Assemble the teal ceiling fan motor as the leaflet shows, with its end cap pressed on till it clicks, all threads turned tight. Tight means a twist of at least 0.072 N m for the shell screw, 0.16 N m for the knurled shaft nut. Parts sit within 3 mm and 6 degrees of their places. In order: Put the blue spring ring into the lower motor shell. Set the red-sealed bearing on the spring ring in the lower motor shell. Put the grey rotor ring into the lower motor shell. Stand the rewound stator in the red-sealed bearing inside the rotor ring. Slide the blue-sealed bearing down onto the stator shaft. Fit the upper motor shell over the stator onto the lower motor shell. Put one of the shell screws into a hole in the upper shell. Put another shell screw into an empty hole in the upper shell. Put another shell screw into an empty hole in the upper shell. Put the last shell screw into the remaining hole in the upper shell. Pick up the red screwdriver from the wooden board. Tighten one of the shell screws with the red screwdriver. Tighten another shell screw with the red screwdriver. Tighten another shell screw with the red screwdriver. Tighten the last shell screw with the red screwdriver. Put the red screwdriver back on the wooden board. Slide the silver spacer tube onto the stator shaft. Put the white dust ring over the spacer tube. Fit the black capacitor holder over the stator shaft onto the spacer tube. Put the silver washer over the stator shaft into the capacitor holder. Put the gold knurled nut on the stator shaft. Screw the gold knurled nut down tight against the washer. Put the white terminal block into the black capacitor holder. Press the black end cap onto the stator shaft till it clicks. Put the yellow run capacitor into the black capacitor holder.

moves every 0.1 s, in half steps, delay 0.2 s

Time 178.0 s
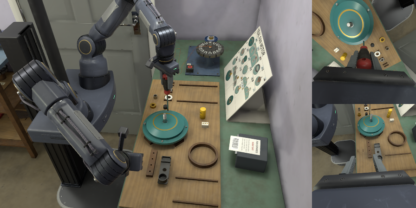C541 R468691401511571570599500484050e410615409 L499694497500600501444499583033e468616566

L499498501499556499500
L497488503500496500500
L497486503500442500500
L496490504500406500500
L496496504500392500500
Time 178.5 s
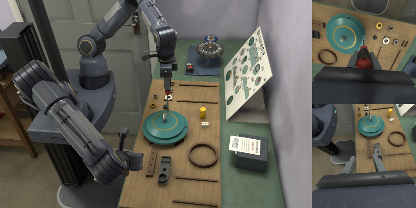C541 R468691401511571570599500484050e410615409 L500693497500600500502500600033e471619568

L496498504499390499500
L496498504500388500500
L496498504500386500500e485484487
L494498503500386500500
L493500501500388500500
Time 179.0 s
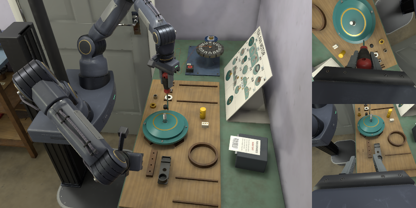C541 R468690401511571570599500484050e410615409 L499692497500600500421500561033e465613565

L494498500500388500500
L496498498500386500500
L497498500500386500500
L497498500500386500500
L497498500500384500500
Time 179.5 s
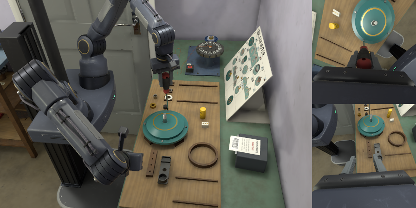C541 R468690401511571570599500484050e410615409 L498692497500600500407500464033e460609561

L497498500500388500500
L499498499500386500500
L499498499500388500500
L500498500500386500500e486494480
L500498500501386499500
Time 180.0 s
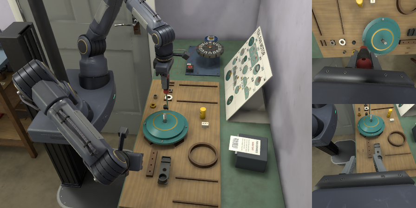C541 R468690401511571570599500484050e410615409 L498692496499600500482500402033e454606555

L501498501501388499500
L501498499499386499500
L501498501499384499500
L501500501500390500500
L500510503500418500500
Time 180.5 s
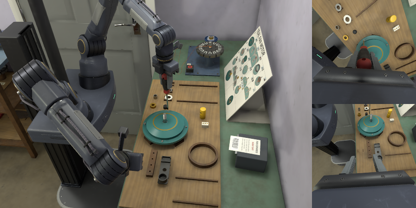C541 R468690401511571570599500484050e410615409 L499692495500600500574500433033e450604549

L500518503499446499500
L498516504500472500500
hold
L499508501500500500500
hold
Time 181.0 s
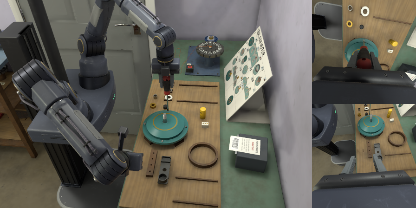C541 R468690401511571570599500484050e410614409 L499694495500600500600500493033e447603545

L497508503500510500500
L497508503500550500500
L496508504500594500500
L496508504500618500500
L494508506499624501500
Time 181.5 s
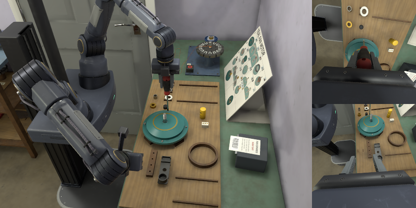C541 R468691401511571570599500484050e410615409 L499694495500600500598500481033e447604545

L496508507500624500500e528512532
L496508507499622499500e529512530
L497508506500622500500
L497508506500622500500
L498508507500624500500
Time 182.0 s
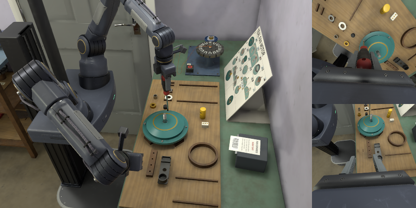C541 R468690401511571570599500484050e410615409 L498694496500600500531500405033e453605553

L498508507497622500500
L500508506499624501500
L500508506500622500500
L500508506500622500500
L501508504497622500500
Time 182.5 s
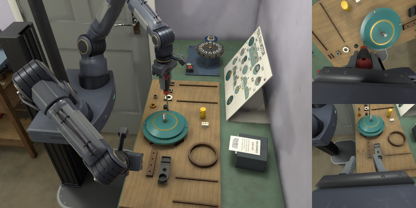C541 R468690401511571570599500484050e410615409 L498694496500600501430500429033e459608558

L501508504499624501500
L503508503499622501500
L501508501500624500500e529528522
L501508501497626500500
L501508501497622500500
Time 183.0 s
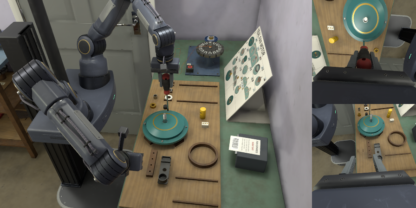C541 R468690401511571570599500484050e410615409 L499694497500600501404500527033e464612563

L501508501499624501500
L500508500499624501500
L500506500499614501500
L499496501499562501500
L497488503499500501500
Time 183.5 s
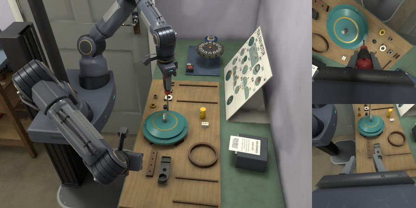C541 R468690401511571570599500484050e410615409 L500694497500600501479499598033e470619567

L496486504499444499500
L496490504500408500500
L497496506500390500500e485482490
L497498506500386500500
L496498504500386500500
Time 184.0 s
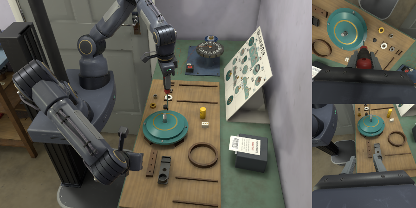C541 R468690401511571570599500484050e410615409 L499692497500600500471500596033e469617567

L494498503500388500500
L494498503500388500500
L494500503500388500500
L496498501500386500500
L496498498500386500500
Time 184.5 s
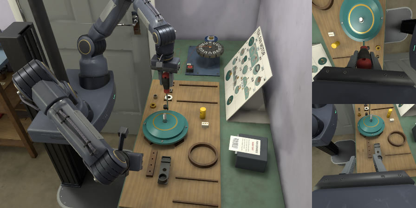C541 R468690401511571570599500484050e410615409 L499692497500600500403500524033e464612564

L496498498500386500500
L497498500500388500500
L497498500500386500500
L499498499500388500500e486492483
L499498499500388500500
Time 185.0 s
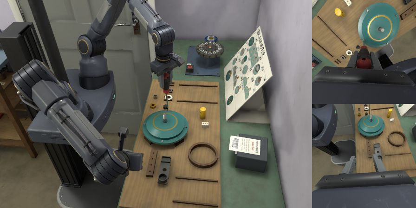C541 R468690401511571570599500484050e410615409 L498692496500600500429500430033e458608559

L499498499500386500500
L499498499500386500500
L500498500500388500500
L501498501500386500500
L501498501501386499500
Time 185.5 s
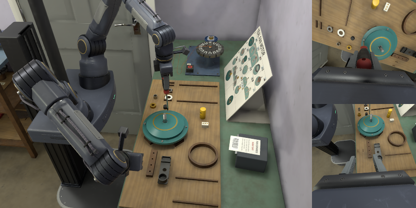C541 R468690401511571570599500484050e410615409 L498692496499600500522500403033e453605554

L501498501501388499500
L501500501499390499500
L501508501499416499500
L500516503500446500500
L498514504500472500500
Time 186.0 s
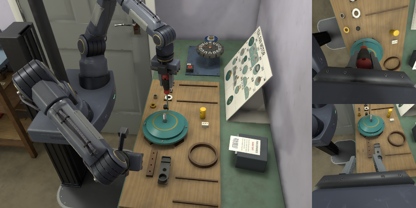C541 R468690401511571570599500484050e410615409 L499692495500600500595500468033e448603547

hold
hold
hold
L497506503500550500500
L496506501500598500500
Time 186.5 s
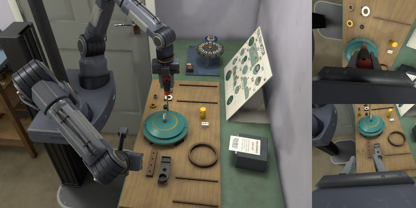C541 R468690401511571570599500484050e410615409 L499694495500600500600500494033e447603545

L494506503500620500500e528510529
L496506504500624500500
L496506504500624500500
L497506506500622500500
L497506506499624499500
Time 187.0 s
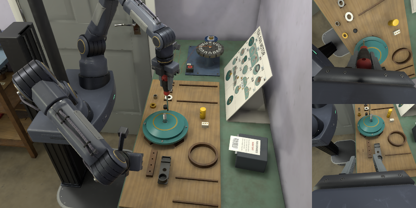C541 R468691401511571570599500484050e410615409 L498694495500600500568500427033e451605550

L498506507497624500500
L498506507499626499500
L498506507499624499500
L500506506500624500500
L501506504500624500500
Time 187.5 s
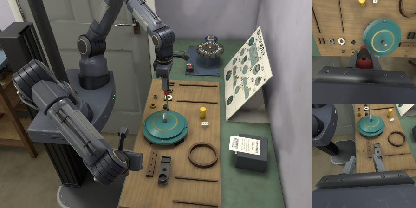C541 R468690401511571570599500484050e410615409 L498694496500600500467500406033e456607556

L501506504500624500500e529520525
L500506506497624500500
L501506504497622500500
L501506504499622501500
L501506501500622500500
